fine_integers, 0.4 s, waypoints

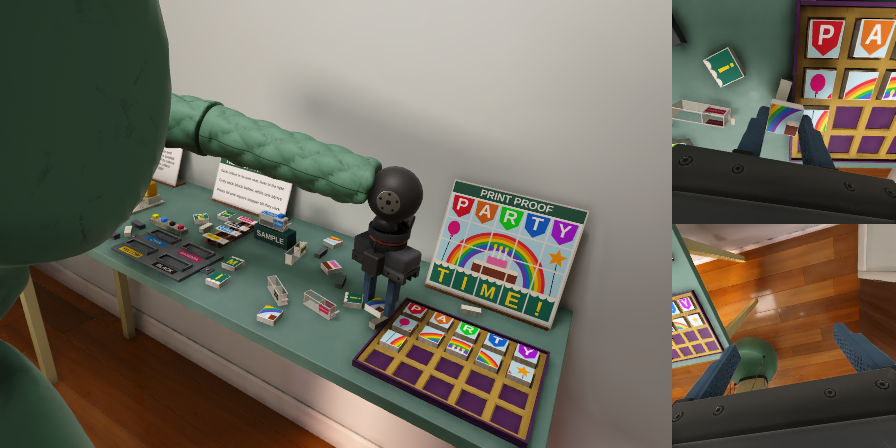R 697 -508 293, 0 0 -100, 0 -100 0, 110. L 663 33 59, -1 0 -100, -21 -98 0, 35. Base. Camera 56 -213 511, 79 45 -42, 52 -85 7
69723,-50799,29317,-31386,5,34,11000,66290,3306,5928,-31206,3315,119,3532,0,0,0

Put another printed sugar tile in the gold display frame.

69710,-50774,29348,-31434,10,21,11000,64397,-5266,5189,-31435,580,120,3133,1,64,-3
